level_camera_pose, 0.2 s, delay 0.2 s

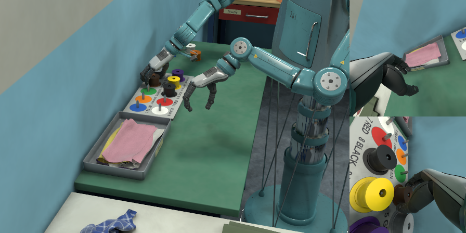R -67 884 1858, -25 91 32, -78 0 -63, 56, tips 15 10 125, 21 81 126, 4 81 125. L 92 770 1426, -12 99 -5, 93 13 33, 50, tips 15 -15 124, 21 -79 125, 4 -79 125. Base. Camera 917, 1 49 87, 100 -2 0
R483721714475591532422500437056t500500500i500500500m500500500 L523692606488599495593513533050t500500500i500500500m500500500 B500500500

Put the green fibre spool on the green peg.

R483719714475591532422500437058i500501500m501502500
